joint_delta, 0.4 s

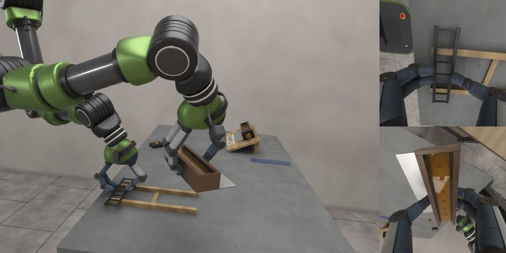R joints 8 47 64 -147 85 -28, 745 -231 192, -13 21 -97, -87 -50 0, 38, tips 0 -26 145, 12 29 146, -12 29 146. L joints -36 16 87 -24 -71 -143, 543 -64 14, 0 0 -100, 100 0 0, 28, tips 0 22 128, 12 -23 130, -12 -23 130. Torso joints 657. Base. Camera 779 -742 408, -8 96 -27, 99 10 7

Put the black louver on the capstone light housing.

R500500503500502501485t500529487i500476493m500478494 L500504529504470486484t500496499i500503499m500503499 B500500500
